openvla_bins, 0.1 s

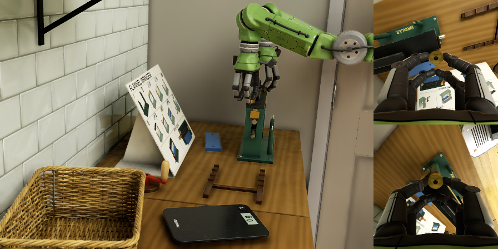R 269 -132 1825, -4 96 26, 72 21 -67, 22, tips 19 -19 146, 18 19 146, -18 6 142, -18 -7 142. L 188 -83 1632, -5 96 26, -46 21 -86, 23, tips 19 19 146, 18 -19 146, -18 -6 142, -18 6 141. Base. Camera 1442, 5 -96 -26

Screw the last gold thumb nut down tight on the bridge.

127 127 131 126 171 140 15 128 128 128 128 128 128 128 128 128 128 128 128 131 128 130 126 172 140 16 128 128 128 128 128 128 128 128 128 128 128 128 128 128 128
